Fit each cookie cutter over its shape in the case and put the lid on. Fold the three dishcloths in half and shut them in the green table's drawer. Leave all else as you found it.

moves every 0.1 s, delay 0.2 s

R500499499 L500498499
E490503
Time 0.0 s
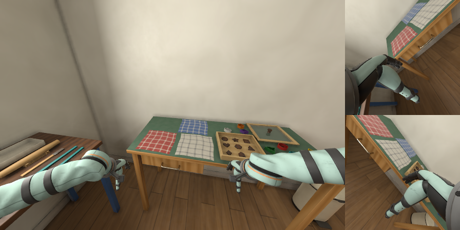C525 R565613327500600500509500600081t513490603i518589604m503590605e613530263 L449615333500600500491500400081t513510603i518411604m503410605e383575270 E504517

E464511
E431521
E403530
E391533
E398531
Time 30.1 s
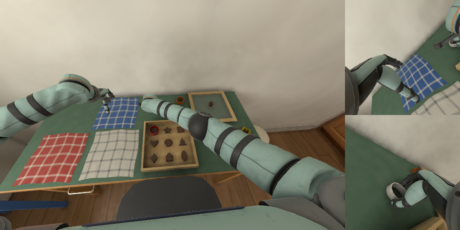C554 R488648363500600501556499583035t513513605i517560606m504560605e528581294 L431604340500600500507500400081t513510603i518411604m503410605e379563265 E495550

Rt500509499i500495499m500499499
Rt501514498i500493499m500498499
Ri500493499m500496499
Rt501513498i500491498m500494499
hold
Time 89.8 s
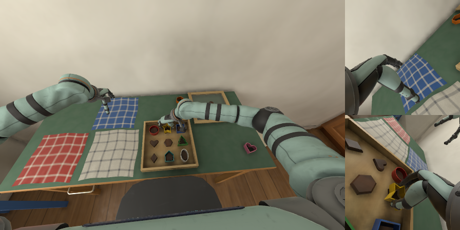C554 R495643329500600500403500522038t513510604i518559605m503562605e584581298 L431604340500600500507500400081t513510603i518411604m503410605e378563265 E495550

R501501499
hold
R500500499
R500501499
R501501499
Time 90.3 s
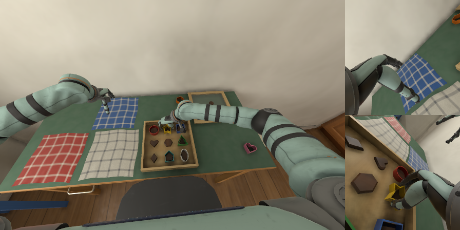C554 R495644329500600500403500522038t513510604i518559605m503562605e583582298 L431604340500600500507500400081t513510603i518411604m503410605e378563265 E495550

R501500499
R501500499
R501501499
hold
R500500499
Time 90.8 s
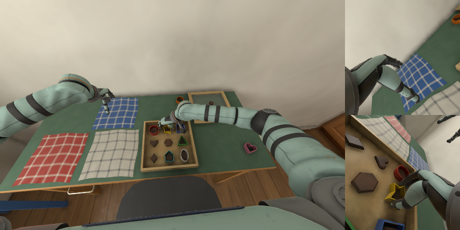C554 R495645329500600500403500522038t513509604i518559605m503561605e583583298 L431604340500600500507500400081t513510603i518411604m503410605e378563265 E495550

Rt500511499i499495499
Rt500512499i499494499
Rt500513499m501496499
Rt500511499i499495499
R501500499t500504500i500498500m500498500
Rt500499500i500501500m500501500
Rt500499500i500501500
Rt500498500i500502500m500502500
Rt500498500i500502500m500503500
Rt500496500i500505500m500506500
Rt500495500i500513500m500511500
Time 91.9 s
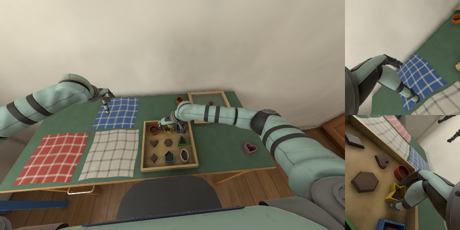C554 R495646329500600500403500522043t513507604i518561605m503564605e583583297 L431604340500600500507500400081t513510603i518411604m503410605e378563265 E495550

Rt500498500i500511500m500508500
Rt500501500i500506500m500504500
hold
Rt500502500
R502498499
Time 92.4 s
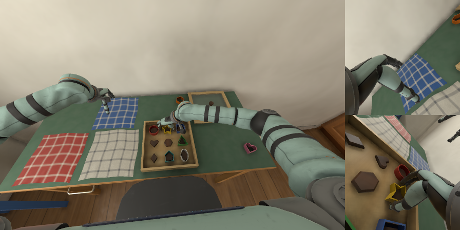C554 R495646329500600500403500522055t513505604i518572605m503573605e583583297 L431604340500600500507500400081t513510603i518411604m503410605e378563265 E495550

hold
hold
R501496499
R501492499m501500500
R501488499
R502485499t500498500i500503500m500502500
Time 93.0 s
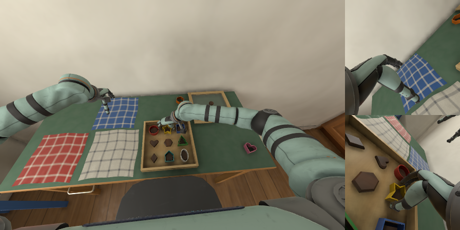C554 R496644329500600500403500522054t513506604i518572605m503573605e584582298 L431604340500600500507500400081t513510603i518411604m503410605e378563265 E495550

R509482497t500494500i500507500m500506500
R520481495500501500500
R530485492500505500500
R538490490500508500500
R541492490499510500500
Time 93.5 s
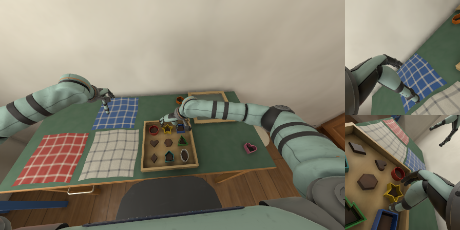C554 R504636327500600501403500526066t513500604i518579605m504579605e593577296 L431604340501600500507500400081t513510603i518411604m503410605e378563265 E495550

R541493490499511500500
R541496490500512500500
R541498490500512500500
R541500489499512500500
R541500490499513500500
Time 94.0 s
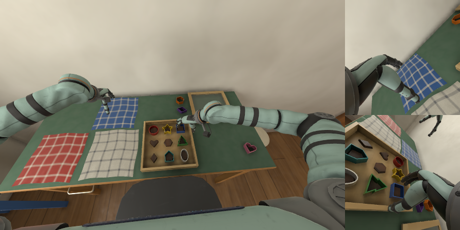C554 R526633322500600501411499546066t513500604i518579605m504579605e613572283 L430604340500600500507500400081t513510603i518411604m503410605e378563265 E495550

R541500490500513499500
R540500490500513499500
R540500490500513500500
R540499490500513500500
R541500490500513500500
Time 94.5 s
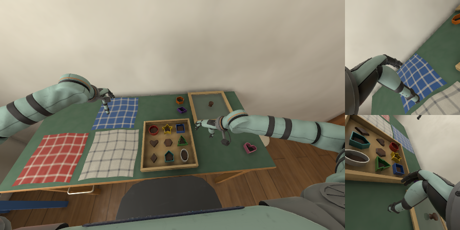C554 R549634316500600500426499567067t513500604i518579605m504579605e626565266 L430604340500600500507500400081t513510603i518411604m503410605e378563265 E495550

R541500490500513500500
R541500490500513499500
R540500489500513499500
R540499490500513500500
R540499490500513500500
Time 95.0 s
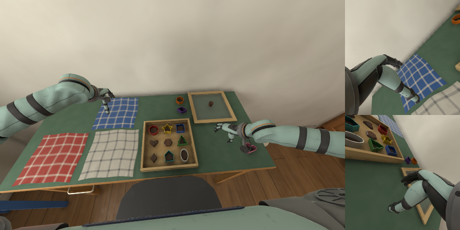C554 R571634311500600501445500583067t513500604i518579605m504579605e634553251 L430604341500600500507500400081t513510603i518411604m503410605e378563265 E495550

R540500490500513500500
R540500490500513500500
R539501490500512499500
R536503491500510499500
R529509492500506500500
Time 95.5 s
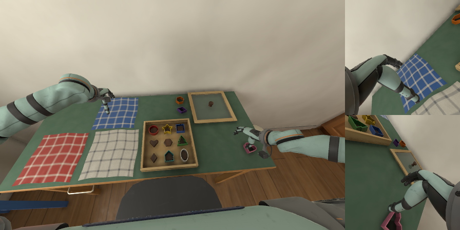C554 R594635305500600500467499594067t513500604i518579605m504579605e635541241 L430604341500600500507500400081t513510603i518411604m503410605e378563265 E495550

R521514494
R513516496500501499500
R508516497
R504514498
R501512499
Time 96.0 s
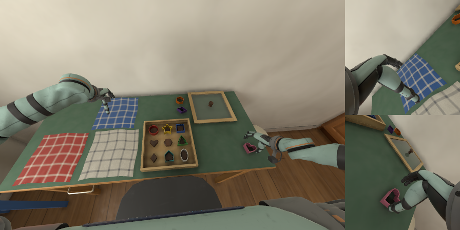C554 R605644302500600500472500596067t513500604i518579605m504579605e636545238 L430604341500600500507500400081t513510603i518411604m503410605e378563265 E495550

R499509499
R499505499
R499502499
hold
hold
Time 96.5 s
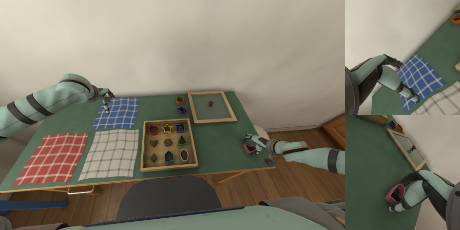C554 R605648303500600500472500596067t513500604i518579605m504579605e636550237 L430604341500600500507500400081t513510603i518411604m503410605e378563265 E495550

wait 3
R499498499
hold
hold
Rt500503500i500498500m500497500
Rt500506500i500495500m500495500
Rm500495500
Rt500505500i500495500m500495500
Rt500505500i500495500m500495500
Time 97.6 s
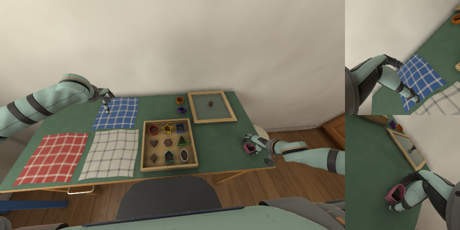C554 R604648303500600500472500596057t513505604i518575605m504574605e636550237 L430604341500600500507500400081t513510603i518411604m503410605e378563265 E495550

Rt500505500i500495500m500495500
Rt500505500i500495500m500495500
Rt500505500i500495500m500495500
Rt500504500i500495500m500495500
Rt500501500i500499500m500499500
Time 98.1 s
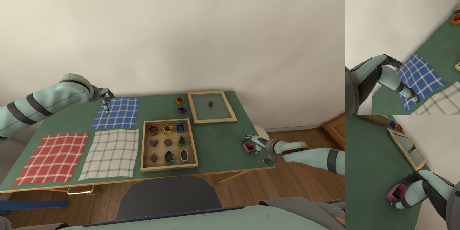C554 R604648303500600500472500596045t513510604i518568605m504567606e636550237 L430604341500600500507500400081t513510603i518411604m503410605e378563265 E495550

Rt500506500i499497500m500499500
Rt500511499i499495499m500497499
Rt500513498i499493499m500496499
Ri500493499
Rt501513498i500491499m500494499
hold
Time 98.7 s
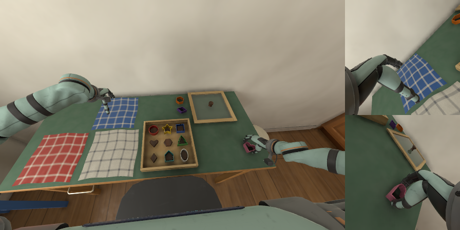C554 R604648303500600500472500596043t513511604i518567605m503567605e636550237 L430604341500600500507500400081t513510603i518411604m503410605e378563265 E495550

hold
R499495498
R499491498
R500486499
R499483499
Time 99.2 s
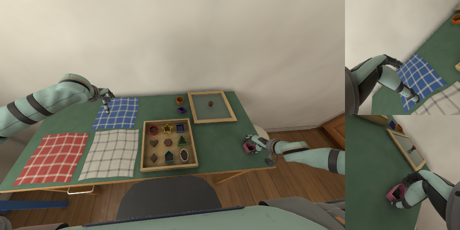C554 R604646302500600500472500596042t513511604i518567605m503567605e636548237 L430604341500600500507500400081t513510603i518411604m503410605e378563265 E495550

R493480499500499500500
R485478500
R476480500500497500500
R468484500500496500500
R463487501500495500500e499506510
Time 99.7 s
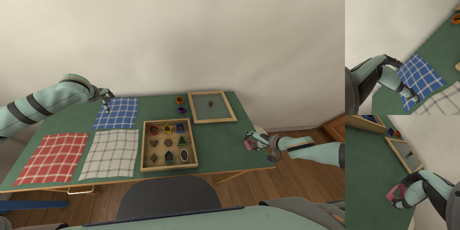C554 R596636303500600500469500595042t513511604i518567605m503567605e636540239 L430604341500600500507500400081t513510603i518411604m503410605e378563265 E495550

R459491500500494501500e499514512
R457493501500494501500e500523511
R457495501500494500500
R457497500500493500500
R457498500500493500500t499513499
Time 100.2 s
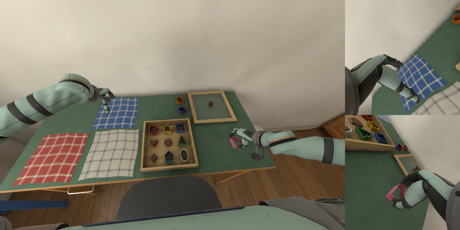C554 R576632304500600500460500592042t513511604i518567605m503567605e635549245 L430604341500600500507500400081t513510603i518411604m503410605e378563265 E495550

R456498501500493501500
R456498501500494501500
R457499501500494500500
R457499501500493500500
R457498501500493500500
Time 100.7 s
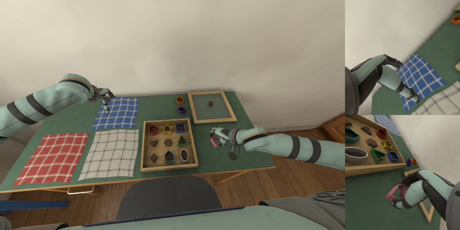C554 R552632305500600500449500586043t512511605i518566605m503567605e629570256 L430604341500600500507500400081t513510603i518411604m503410605e378563265 E495550

R457498500501493501500
R457498500500493501500
R457498501500494500500
R457499501500494500500t502514498i500493499e466520527
R457499501500493500500
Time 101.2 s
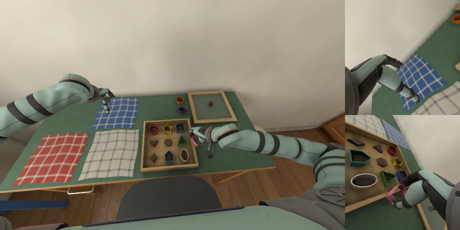C554 R527632307500600500438500579043t512511605i518566605m503567605e614587270 L430604341500600500507500400081t513510603i518411604m503410605e378563265 E495550

R457498500500493501500
R457498500500494501500
R458499501501494500500
R458499500501493500500
R458498500500493501500
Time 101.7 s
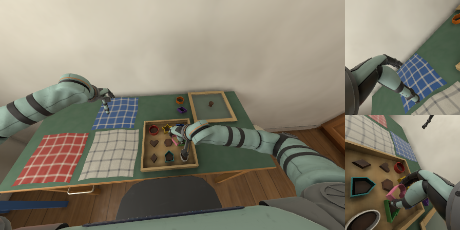C554 R501633308501600500428501569042t513511605i518566605m503567605e594595283 L431604340500600500507500400081t513510603i518411604m503410605e378563265 E495550

R459499501500494501500
R467502501500496501500
R476504500
R482505499501499501500
R485504500
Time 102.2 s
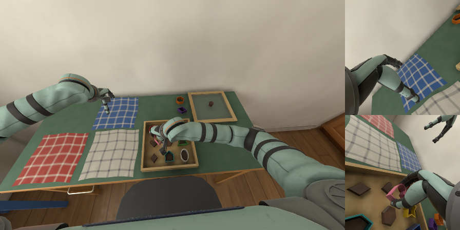C554 R484634309501600499423501563042t513511605i518566605m503567605e576597289 L431604340500600500507500400081t513510603i518411604m503410605e378563265 E495550

R489503500
R493502500500499500500
R497500499
R500499499500500501500
hold
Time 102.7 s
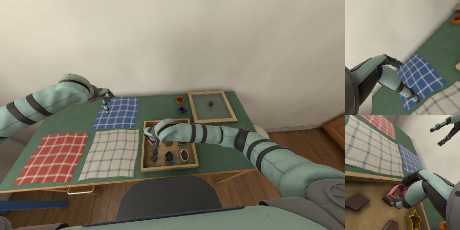C554 R477636310500600500422500562042t513511605i518566605m503567605e570598289 L431604340500600500507500400081t513510603i518411604m503410605e378563265 E495550

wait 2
R501498499
R501499499
R501502500500499500500
R502504500500498500500
R502504499500498500500
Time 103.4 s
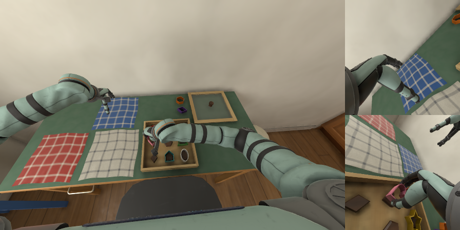C554 R477637310500600500421500562042t513511605i518566605m503567605e570599289 L431604340500600500507500400081t513510603i518411604m503410605e378563265 E495550

R502504499500498500500
R501504500500498500500
R501504499
R501504499
R501504499
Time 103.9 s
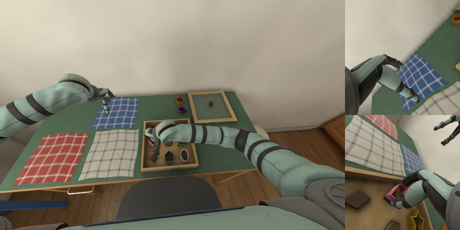C554 R478640310500600500419500559042t513511605i518566605m503567605e571599289 L431604340500600500507500400081t513510603i518411604m503410605e378563265 E495550

R501504499
R501503499t500513498i499492499
R501502499
R501502500
R501501500
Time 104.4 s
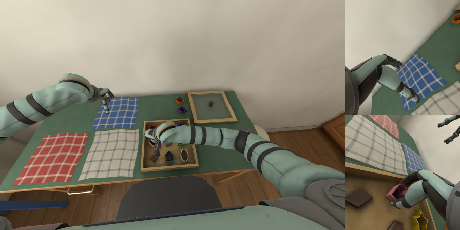C554 R478643310500600500419500559042t513511605i518566605m503567605e571600288 L431604340500600500507500400081t513510603i518411604m503410605e378563265 E495550

R501500499
R501501499
R501501499
R501500499
R501500499
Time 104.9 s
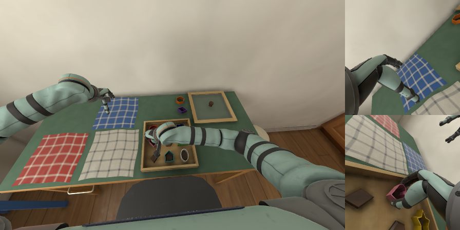C554 R478644310500600500419500559043t513511605i518566605m503567605e571600287 L431604340500600500507500400081t513510603i518411604m503410605e378563265 E495550

R501501499
R501501499
R501500499
R501500499
hold
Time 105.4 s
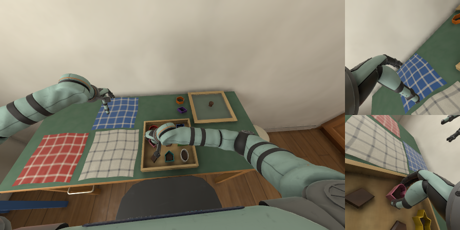C554 R478645310500600500419500559042t513511604i518566605m503567605e571601287 L431604340500600500507500400081t513510603i518411604m503410605e378563265 E495550

hold
Rt500509499i500494499m501496499
Rt500503500i500498500m500499500
Rt500499500i500501500m500501500
Rt500499500i500502500m500502500
Rt500498500i500502500m500502500
Rt500498500i500502500m500503500
Rt500496500i500505500m500505500
Ri500504500
hold
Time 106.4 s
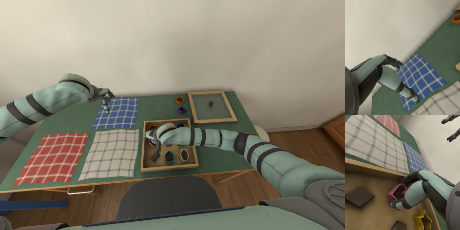C554 R478645310500600500419500559050t513508605i518570605m503571605e571601287 L431604340500600500507500400081t513510603i518411604m503410605e378563265 E495550

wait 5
R502499499
hold
hold
R501498500
R501495500
R501492499e501495505
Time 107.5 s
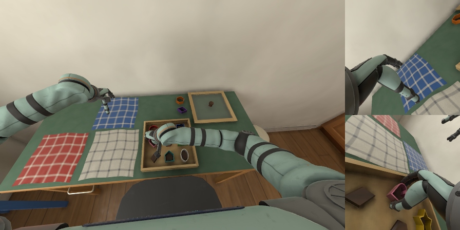C554 R478645310500600500419500559055t513505605i518573605m503573605e571601287 L431604340500600500507500400081t513510603i518411604m503410605e378563265 E495550

R501488499
R502484500t500501500m500499500
R506481506500502500500
R511481514500505500500
R515485518500510500500
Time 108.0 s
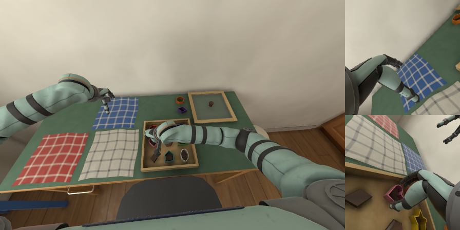C554 R479640310500600500420500559055t512506604i518573605m503573605e572598290 L431604340500600500507500400081t513510603i518411604m503410605e378563265 E495550

R515490519501515500500
R515493519501517500500
R515494518500517500500
R514496517500517500500
R513498516501517500500
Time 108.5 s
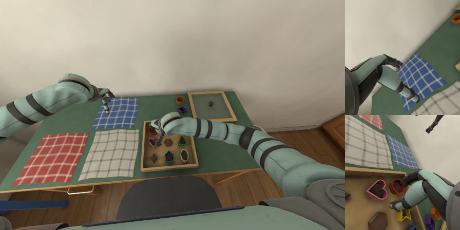C554 R486634321500600500436500577054t512506604i518573605m503573605e575597290 L431604340500600500507500400081t513510603i518411604m503410605e378563265 E495550

R513499515501517500500
R513499515500516500500
R512499516500516500500
R512499516501517500500e495501500
R513499515501517500500
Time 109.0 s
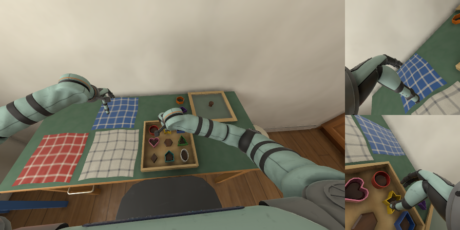C554 R494634330499600499464500593054t512506604i518573605m503573605e574599288 L431604340500600500507500400081t513510603i518411604m503410605e378563265 E495550

R513499515500517500500
R512499515500517500500
R512499515501516499500
R513499515501516499500
R513499516500517500500
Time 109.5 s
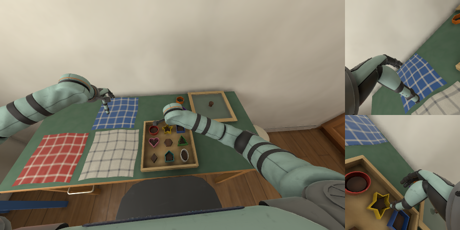C554 R501634340500600500499500600054t512506604i518573605m503573605e570601287 L431604340500600500507500400081t513510603i518411604m503410605e378563265 E495550

R513499516500517500500
R512499515501516500500
R513499515501516500500e490497504
R513499515501517500500e489496505
R513499515501517500500
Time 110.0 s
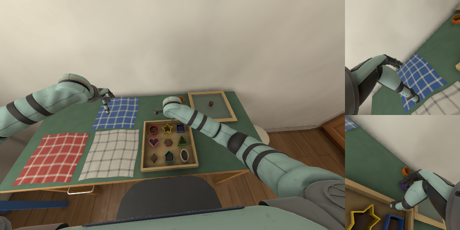C554 R507634348499600500528500596054t512506604i518573605m503573605e564601287 L431604340500600500507500400081t513510603i518411604m503410605e378563265 E495550

R512498516500517500500
R512498516500517500500
R513499515501516499500
R513499515501516499500
R513500515500516500500
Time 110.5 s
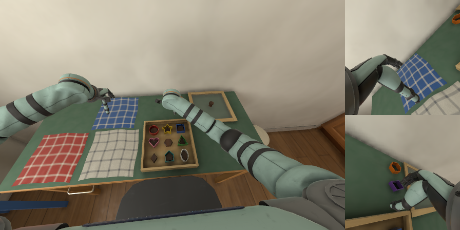C554 R514634357499600500557501582054t512506604i518573605m503573605e557599289 L431604340500600500507500400081t513510603i518411604m503410605e378563265 E495550

R512505514500511500500
R511512513501506500500
R509516510
R506518506
R503516502
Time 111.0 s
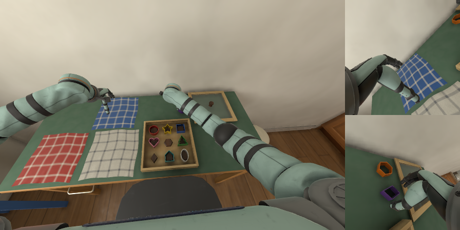C554 R520639365500600500573500568054t512506604i518573605m503573605e553594293 L431604340500600500507500400081t513510603i518411604m503410605e378563265 E495550

R502513499
R501509499e499497502
R501505499e499496503
R501502499
hold
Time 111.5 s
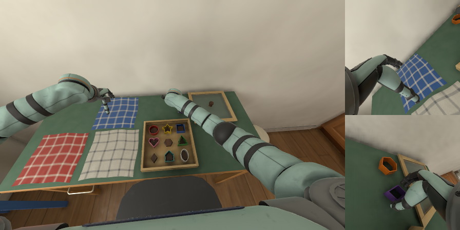C554 R521647367500600500573500568054t512506604i518573605m503573605e553594293 L431604340500600500507500400081t513510603i518411604m503410605e378563265 E495550

hold
hold
Rt500505500i500495500m500495500
hold
Ri500495500m500495500
Rt500504500i500495500m500495500
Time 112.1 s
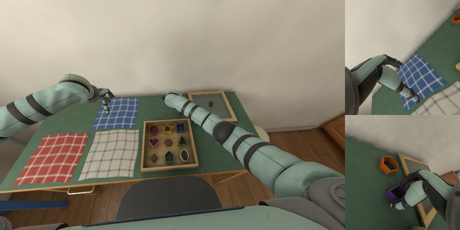C554 R521648367500600500573500568046t513510605i518569605m503568605e553594293 L431604340500600500507500400081t513510603i518411604m503410605e378563265 E495550

Rt500504500i500495500m500495500
Rt500504500i500495500m500495500
Rt500504500i500495500m500495500
Rt500504500i500495500m500495500
Rt500499500i500495500m500494500
